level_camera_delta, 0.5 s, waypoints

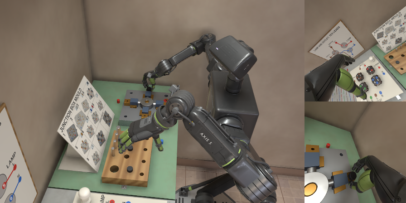R 14 1078 1452, -1 100 0, -68 -1 73, 33, tips 15 22 124, 24 71 126, 6 71 125, -10 40 66, -22 39 60. L -12 702 634, 0 100 0, 100 0 -10, 96, tips 15 12 123, 21 -106 124, 4 -106 125, -13 -107 122, -28 -104 102. Base. Camera 1173, 2 63 77, 100 -3 0

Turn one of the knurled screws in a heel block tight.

R500500500499517499490t501504500i500495500m500497500l500500500 L500500500500500500500 B500500500
